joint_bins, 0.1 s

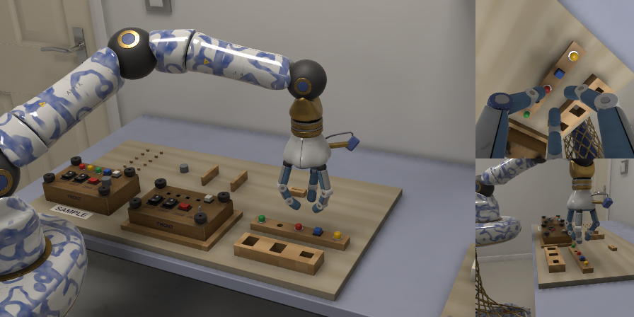R joints 18 63 -62 70 53 77 97, 446 -426 106, -1 0 -100, -99 -12 1, 30, tips 0 -23 147, 20 12 147, -20 11 146. Torso joints 535. Base. Camera -598 -894 766, 77 46 -44, 48 -87 -7

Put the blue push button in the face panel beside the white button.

132 133 129 122 129 128 136 54 128 128 128 128 128 128 128 128 128 128 128 128 128
